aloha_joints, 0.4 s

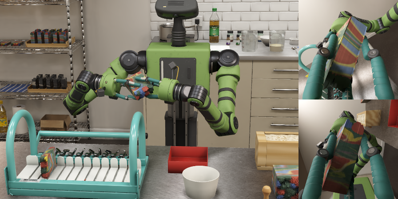R joints 24 51 -3 122 -63 55 23, 445 -125 266, 30 95 -8, 46 -22 -86, 45. L joints 43 0 -23 96 -75 75 -45, 417 -124 283, -29 -95 9, -96 29 0, 45. Torso joints 720. Camera 2207 134 777, -95 -12 -29, -12 99 -2
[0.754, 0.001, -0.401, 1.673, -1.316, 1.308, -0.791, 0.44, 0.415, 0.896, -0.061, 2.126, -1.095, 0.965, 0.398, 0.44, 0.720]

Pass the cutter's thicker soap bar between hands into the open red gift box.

[0.755, 0.002, -0.402, 1.670, -1.312, 1.312, -0.792, 0.31, 0.415, 0.901, -0.060, 2.127, -1.094, 0.968, 0.402, 0.58, 0.720]
